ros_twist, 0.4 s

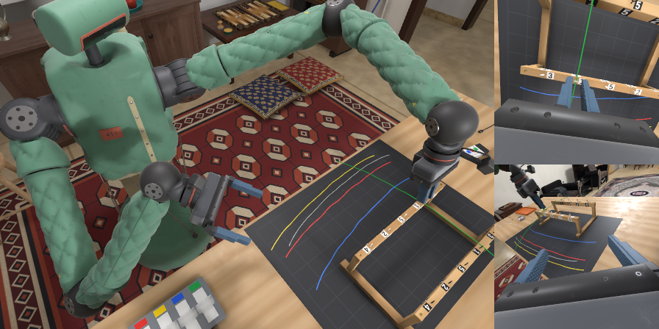R 678 198 1036, 62 72 -31, 76 -66 0, 110. L 807 616 997, 23 3 -97, 14 -99 0, 16. Camera 960 50 1586, -58 29 -76, 46 89 -1

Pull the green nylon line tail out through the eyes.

right_twist: {linear: {x: 0.001, y: 0.000, z: -0.001}, angular: {x: 0.00, y: 0.00, z: 0.00}}
right_gripper: {position: 0.110}
left_twist: {linear: {x: 0.031, y: 0.008, z: -0.041}, angular: {x: 0.04, y: -0.23, z: 0.05}}
left_gripper: {position: 0.016}
